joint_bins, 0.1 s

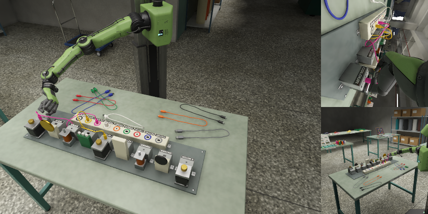R joints -18 77 34 43 9, 366 -821 98, 52 -72 -45, 82 58 2, 11, tips 17 28 106, 17 66 108, 6 44 74, -10 40 66. Torso joints 634. Base. Camera 1310 -596 796, -68 33 -66, 44 90 -1

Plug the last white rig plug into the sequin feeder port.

126 130 125 137 131 30 128 128 128 128 128 128 128 128 128 128 128 128 128 128 128 128
